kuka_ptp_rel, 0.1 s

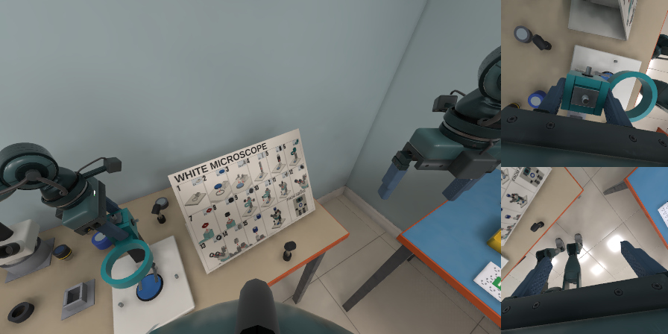R joints 85 69 -67 120 -82 107 -128, 369 -297 330, 0 1 -100, 0 -100 -1, 110. L joints 28 77 -32 123 -97 79 -21, 375 311 197, 13 -22 -97, -86 -51 0, 56. Torso joints 456. Base. Camera 114 2 611, 75 2 -66, 2 -100 0

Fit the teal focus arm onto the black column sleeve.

L: PTP_REL {A1 -0.30, A2 -0.08, A3 -0.18, A4 -0.12, A5 -0.31, A6 -0.35, A7 -0.09}
L: GRIP(45.8)
